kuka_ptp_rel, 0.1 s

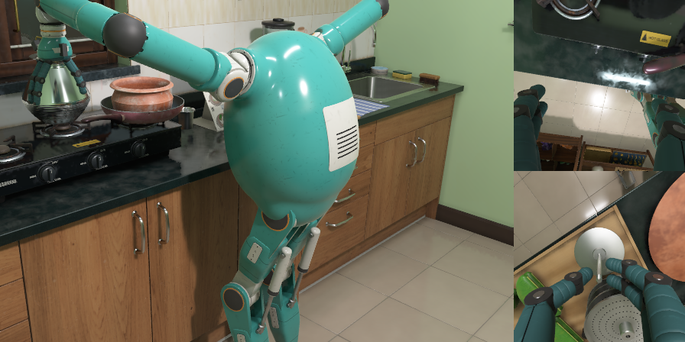R joints 72 130 -97 128 97 -53 -44, 208 -514 77, 0 0 -100, 58 81 0, 16, tips 0 -17 145, 12 16 147, -12 16 147. L joints 36 114 -14 96 -66 98 -79, 353 509 299, 0 0 -100, 0 -100 0, 126, tips 0 75 145, 12 -74 147, -12 -74 147. Torso joints 472. Base. Camera -912 1399 661, 54 -76 -36, -81 -59 3

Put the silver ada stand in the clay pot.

R: GRIP(12.0)
R: SET_thumb({thumb_x 0.0, thumb_y 4.9, thumb_z -0.4})
R: SET_index({index_x 0.0, index_y -5.7, index_z -2.1})
